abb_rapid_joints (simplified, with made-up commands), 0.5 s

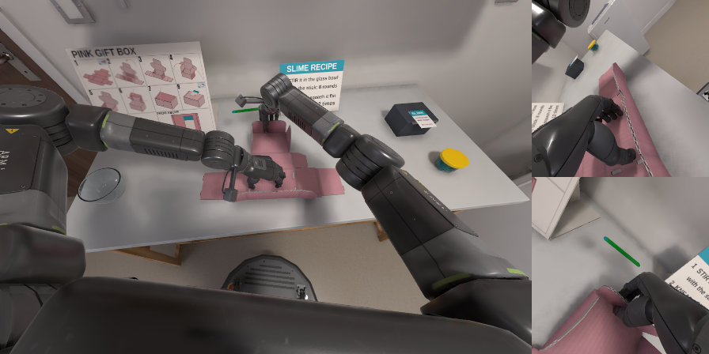R joints 74 -5 -66 47 44 -68 32, 633 69 825, -13 -2 -99, 95 29 -13, 0, tips 16 43 123, 21 56 125, 4 54 125, -13 51 121, -28 51 109. L joints 95 40 -114 120 64 -33 12, 384 44 818, 11 1 -99, -22 98 -1, 65, tips 15 -7 125, 22 -86 125, 4 -87 125, -12 -88 121, -27 -90 109. Torso joints 250. Base. Head 6 54. Camera 102 9 1324, 52 6 -85, 10 -99 -1
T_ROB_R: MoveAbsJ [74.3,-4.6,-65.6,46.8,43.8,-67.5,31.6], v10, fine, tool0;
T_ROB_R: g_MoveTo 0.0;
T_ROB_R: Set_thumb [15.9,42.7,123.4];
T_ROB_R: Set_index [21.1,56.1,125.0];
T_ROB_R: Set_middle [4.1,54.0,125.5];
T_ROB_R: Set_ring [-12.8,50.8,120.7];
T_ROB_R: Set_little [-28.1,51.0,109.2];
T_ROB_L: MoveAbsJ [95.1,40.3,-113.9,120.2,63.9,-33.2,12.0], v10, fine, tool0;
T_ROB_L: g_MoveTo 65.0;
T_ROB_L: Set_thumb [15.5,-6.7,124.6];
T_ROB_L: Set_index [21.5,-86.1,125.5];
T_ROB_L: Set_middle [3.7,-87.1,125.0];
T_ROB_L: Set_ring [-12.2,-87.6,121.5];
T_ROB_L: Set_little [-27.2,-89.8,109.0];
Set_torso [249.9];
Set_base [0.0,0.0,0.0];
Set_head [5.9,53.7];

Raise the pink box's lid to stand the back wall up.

T_ROB_R: MoveAbsJ [71.9,3.3,-69.7,67.0,39.9,-71.8,43.2], v200, fine, tool0;
T_ROB_R: Set_thumb [19.2,72.7,107.1];
T_ROB_R: Set_index [19.6,38.6,117.2];
T_ROB_R: Set_middle [4.4,42.7,120.0];
T_ROB_R: Set_ring [-12.1,47.6,119.5];
T_ROB_R: Set_little [-27.9,51.6,109.1];
T_ROB_L: MoveAbsJ [93.1,40.5,-114.7,119.3,61.4,-32.4,12.4], v30, fine, tool0;
T_ROB_L: g_MoveTo 49.9;
T_ROB_L: Set_thumb [19.0,-17.5,124.7];
T_ROB_L: Set_index [21.3,-79.6,125.4];
T_ROB_L: Set_middle [3.7,-87.2,124.9];
T_ROB_L: Set_ring [-12.2,-87.4,121.4];
T_ROB_L: Set_little [-27.2,-89.7,109.3];
Set_base [-0.1,0.1,0.0];
